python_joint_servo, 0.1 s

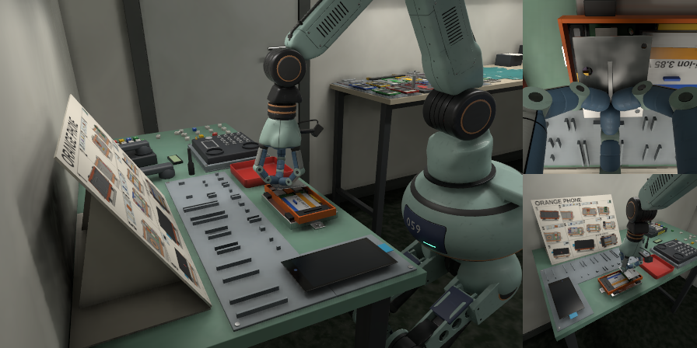R joints 7 7 114 4 43 -70, 418 -50 44, 8 1 -100, 49 87 5, 2, tips 0 -9 133, 9 6 133, -7 4 132. Torso joints 119. Base. Camera 739 673 394, -34 -86 -38, -92 38 -4
arm.servo_j([0.130, 0.119, 1.992, 0.068, 0.743, -1.227])
arm.gripper.move(0.002)
arm.move_thumb(0.000, -0.009, 0.133)
arm.move_index(0.009, 0.006, 0.133)
arm.move_middle(-0.007, 0.004, 0.132)
torso.move(0.119)
base.move(0.000, 0.000, 0.000)

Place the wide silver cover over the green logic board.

arm.servo_j([0.143, 0.121, 2.013, 0.063, 0.718, -1.230])
arm.gripper.move(0.000)
arm.move_thumb(0.000, -0.006, 0.131)
arm.move_index(0.005, 0.002, 0.130)
arm.move_middle(-0.005, 0.003, 0.131)
